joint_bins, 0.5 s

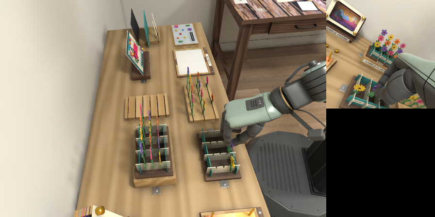R joints -54 0 110 -32 -79 47, 448 330 113, 12 2 -99, 99 7 12, 0, tips 19 47 148, 22 62 150, 8 54 76, -13 51 67. Torso joints 740. Base. Camera 532 702 658, 18 -63 -75, -98 -21 -6

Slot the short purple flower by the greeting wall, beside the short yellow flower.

128 128 124 128 132 130 0 128 128 128 128 128 128 128 128 128 128 128 128 128 128 128 128
